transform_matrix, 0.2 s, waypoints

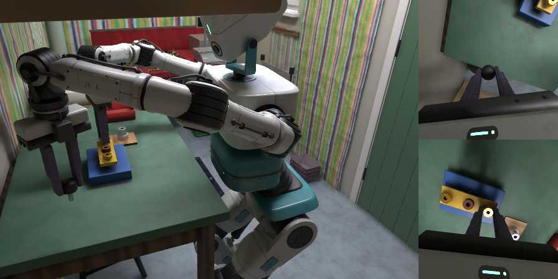R 493 -80 82, 0 0 -100, 27 -96 0, 26. L 559 261 144, 0 0 -100, -83 -55 0, 35. Base. Camera 429 913 561, -25 -85 -46, -96 27 1
right matrix: 0.964 0.267 -0.001 0.493 0.267 -0.964 0.001 -0.080 0.000 -0.001 -1.000 0.082; gripper: 0.026
left matrix: 0.552 -0.834 -0.002 0.559 -0.834 -0.551 -0.005 0.261 0.003 0.005 -1.000 0.144; gripper: 0.035
base: 0.000 0.000 0.000

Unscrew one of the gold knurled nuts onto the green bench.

right matrix: 0.895 0.446 -0.002 0.492 0.446 -0.895 0.001 -0.080 -0.001 -0.002 -1.000 0.086; gripper: 0.015
left matrix: 0.551 -0.834 -0.001 0.559 -0.834 -0.551 -0.004 0.261 0.003 0.004 -1.000 0.146; gripper: 0.024
